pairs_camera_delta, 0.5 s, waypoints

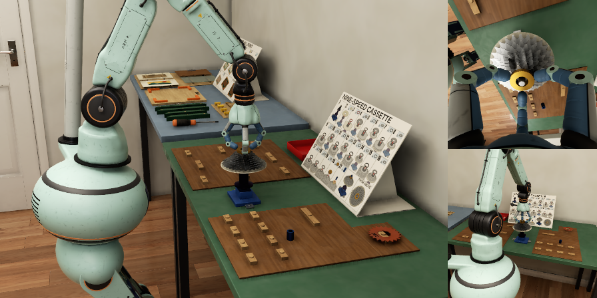R 61 5 1671, 0 94 34, 88 16 -45, 43, tips 0 -30 132, 25 15 132, -26 15 133. Base. Camera 718, -1 -94 -33

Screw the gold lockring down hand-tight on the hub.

position x=+0 y=+0 z=+0 rotation rx=-0.1 ry=-58.9 rz=-21.4 grip=+1 thumb thumb_x=+0 thumb_y=+1 thumb_z=+0 index index_x=+0 index_y=+0 index_z=+0 middle middle_x=+0 middle_y=-1 middle_z=+0
